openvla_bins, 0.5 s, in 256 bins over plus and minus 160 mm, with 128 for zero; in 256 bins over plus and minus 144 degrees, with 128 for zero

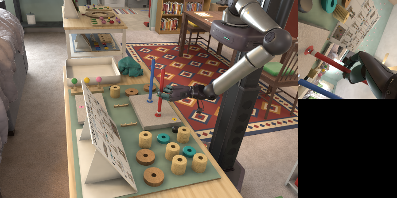R 62 -36 1223, -76 -28 59, -65 35 -68, 12, tips 15 33 124, 23 59 126, 6 60 125, -10 43 56, -22 42 51. Base. Camera 773, 8 -86 -51

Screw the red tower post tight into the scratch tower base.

127 127 127 128 128 128 0 128 128 128 128 128 128 128 128 128 128 128 128 128 128 128 128 128 128
